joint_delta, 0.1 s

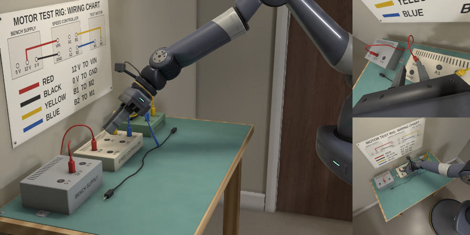R joints 6 55 66 53 23 -57, 765 -3 101, 69 24 -68, 20 -97 -14, 31. Torso joints 463. Base. Camera 730 1176 524, -11 -94 -32, -99 12 -1

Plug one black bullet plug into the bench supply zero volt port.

R483491486382526731500 B500500500
